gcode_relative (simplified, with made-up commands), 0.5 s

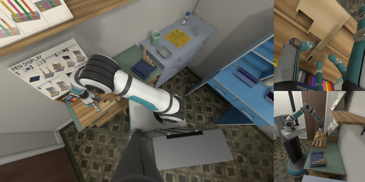R 250 540 910, 0 0 -100, -23 97 0, 53, tips 0 -35 146, 112 -36 129, 20 28 147, -20 28 146, -113 -37 129. Base. Camera -4 184 1705, 36 -4 -93, -11 -99 0

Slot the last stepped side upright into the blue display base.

G91 G1 X6.4 Y2.2 Z-31.2 A0.0 B0.0 C0.0 S52.7
